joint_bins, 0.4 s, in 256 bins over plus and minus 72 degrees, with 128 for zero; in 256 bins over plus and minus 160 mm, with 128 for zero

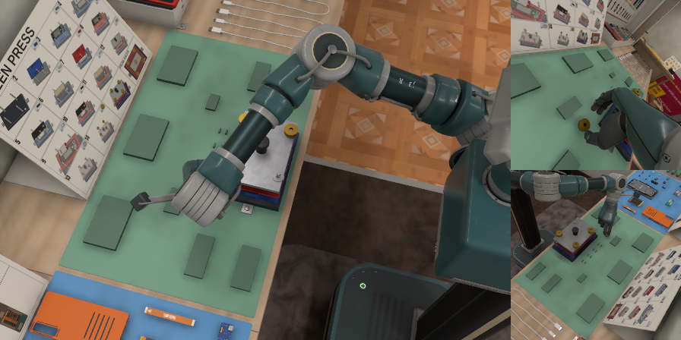R joints 109 0 -112 75 -90 103 -43, 572 42 59, -1 0 -100, 35 -94 0, 41, tips 15 19 125, 23 74 126, 7 75 125, -10 40 66, -22 39 60. Torso joints 589. Base. Camera 351 498 1051, 11 -48 -87, -97 -26 2

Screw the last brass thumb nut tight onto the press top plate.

127 137 130 145 112 115 109 108 128 128 128 128 128 128 128 128 128 128 128 128 128 128 128 128 128 128 128
